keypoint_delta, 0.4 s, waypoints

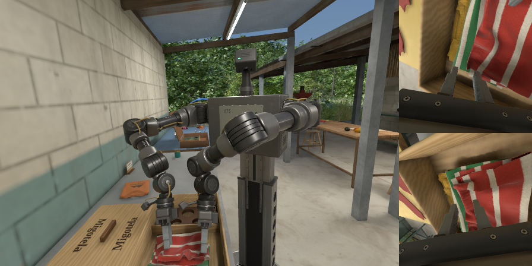R -140 507 584, 8 89 -45, 2 45 89, 31. L -11 509 562, -10 89 -44, 2 45 89, 31. Base. Camera 602, -1 19 98, 100 5 0

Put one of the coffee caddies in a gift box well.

R500498496500500500500500500 L500498496 B500500500
